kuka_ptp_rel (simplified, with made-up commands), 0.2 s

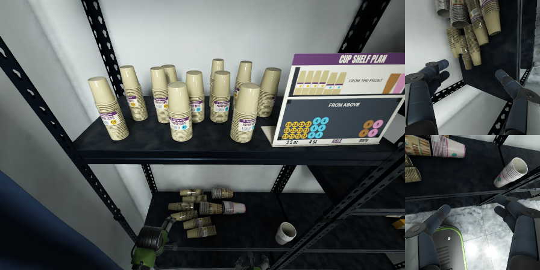R joints -5 -46 127 25 -48 70, 307 -217 754, 59 -32 -74, -11 -94 32, 81, tips 0 -50 145, 12 48 147, -12 48 147. L joints -7 -20 116 -1 -90 -12, 433 167 742, 68 -19 -71, -66 25 -70, 85, tips 0 52 145, 12 -50 147, -12 -50 147. Torso joints 578. Base. Head 0 38. Camera 115 2 1597, 79 0 -62, 0 -100 0

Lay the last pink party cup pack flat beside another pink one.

R: PTP_REL {A1 -0.17, A2 -0.10, A3 0.06, A4 -0.10, A5 0.14, A6 0.16}
R: GRIP(81.2)
L: PTP_REL {A1 0.03, A2 -0.10, A3 0.10, A4 0.01, A5 0.04, A6 -0.03}
L: GRIP(86.1)
SET_base({forward -1.1, left -57.4, turn_left -0.08})
